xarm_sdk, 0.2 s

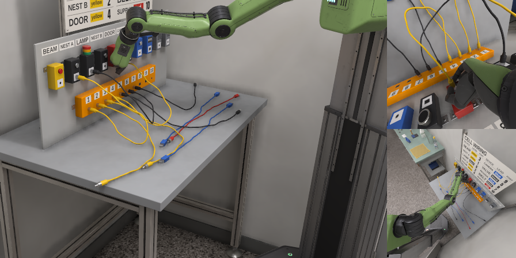R 525 -613 212, -21 -87 -44, 49 29 -82, 5, tips 18 34 107, 18 62 107, 7 45 63, -10 43 56. Base. Camera 1232 896 676, -53 -75 -40, -83 55 6
arm.set_servo_cartesian([524.8, -612.6, 211.5, -118.1, 21.7, 155.3])
arm.set_gripper_position(45)
arm.move_thumb(18.5, 33.5, 106.6)
arm.move_index(18.2, 62.1, 107.4)
arm.move_middle(6.5, 45.2, 62.8)
arm.move_ring(-9.9, 43.0, 55.8)
base.move(0.0, 0.0, 0.0)

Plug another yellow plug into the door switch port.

arm.set_servo_cartesian([525.5, -605.9, 214.3, -118.1, 21.7, 155.3])
arm.set_gripper_position(47)
arm.move_thumb(18.5, 32.8, 105.4)
arm.move_index(18.2, 62.0, 107.4)
arm.move_middle(6.6, 45.2, 62.0)
arm.move_ring(-9.9, 42.9, 55.9)
base.move(-0.1, 0.0, 0.0)
